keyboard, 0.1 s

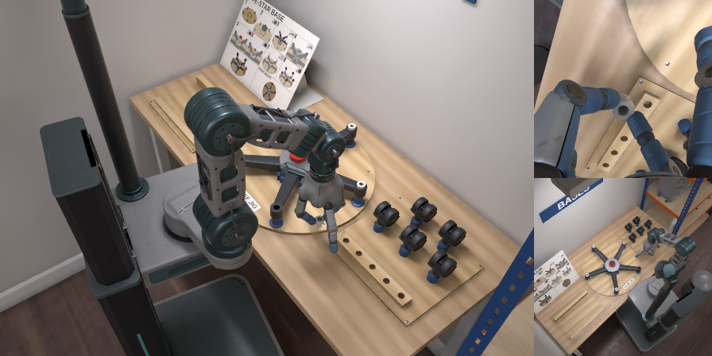R 118 996 796, 2 100 0, 96 -1 29, 18, tips 0 -17 157, 101 0 155, 0 20 157, -98 0 155. Base. Camera 1130, -1 73 68, 100 1 0

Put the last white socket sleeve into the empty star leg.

> a22 f1 w17 x15 index -2 0 1
